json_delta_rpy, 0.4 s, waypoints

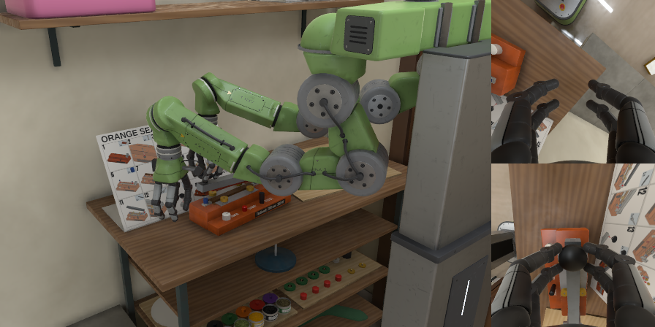R 526 244 163, -1 10 -100, 99 14 0, 31, tips 19 -23 146, 18 23 146, -18 24 147, -18 -25 146. L 394 417 153, 0 0 -100, -57 82 0, 43, tips 19 30 146, 18 -29 147, -18 -30 146, -18 30 147. Base. Camera -572 876 716, 75 -54 -38, -58 -81 -1

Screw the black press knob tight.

{"right": {"position": {"x": -0.1, "y": 0.5, "z": 0.3}, "rotation": {"roll": -0.9, "pitch": -4.0, "yaw": 43.9}, "grip": 0.31, "thumb": {"thumb_x": 0.0, "thumb_y": -4.6, "thumb_z": 0.1}, "index": {"index_x": 0.0, "index_y": 4.5, "index_z": 0.1}, "middle": {"middle_x": 0.0, "middle_y": 4.7, "middle_z": 0.0}, "ring": {"ring_x": 0.0, "ring_y": -4.8, "ring_z": 0.1}}, "left": {"position": {"x": 0.0, "y": 0.1, "z": 0.0}, "grip": 0.35, "thumb": {"thumb_x": 0.0, "thumb_y": 0.4, "thumb_z": 0.0}, "index": {"index_x": 0.0, "index_y": 0.1, "index_z": 0.1}, "middle": {"middle_x": 0.0, "middle_y": -0.1, "middle_z": -0.1}, "ring": {"ring_x": 0.0, "ring_y": 0.3, "ring_z": -0.1}}, "base": {"forward": 0.1, "left": -0.2, "turn_left": 0.0}}
